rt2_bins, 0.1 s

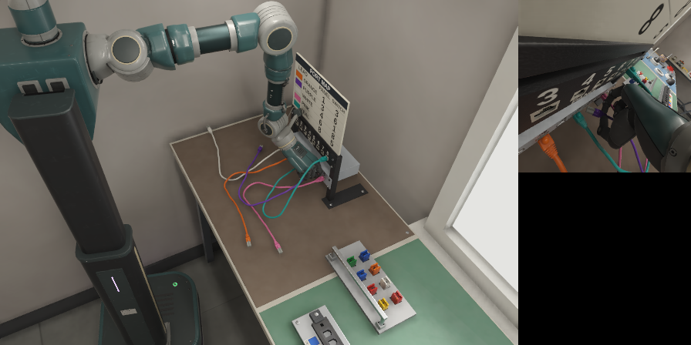R 61 -625 893, 0 -12 -99, -75 -66 8, 0, tips 17 36 107, 22 55 109, 7 45 63, -10 44 56, -22 42 51. Base. Camera -835 -306 1908, 67 -12 -73, -18 -98 0

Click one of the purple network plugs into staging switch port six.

0 128 127 127 127 126 128 255 129 130 127 129 126 127 128 128 128 128 128 128 128 128 128 128 128 128
